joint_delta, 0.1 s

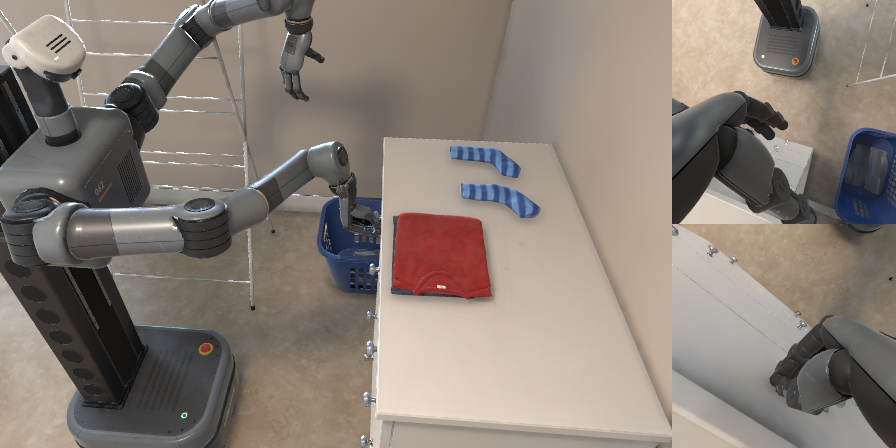R joints 92 17 -87 70 72 -71 -104, 697 89 101, 88 0 -47, -47 -1 -88, 0, tips 16 49 120, 24 53 125, 6 52 124, -13 52 121. L joints 95 92 -60 104 116 -112 -90, 495 371 351, 40 46 -79, 51 61 61, 90, tips 16 7 124, 28 -100 125, 6 -100 125, -17 -100 121. Torso joints 529. Camera 673 -822 931, -7 74 -67, 100 9 -1

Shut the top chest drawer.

R500506500515497497509500t505523487i498479490m500491496r500500500 L500500500500500500500499t500500500i500501500m500500500r500500500
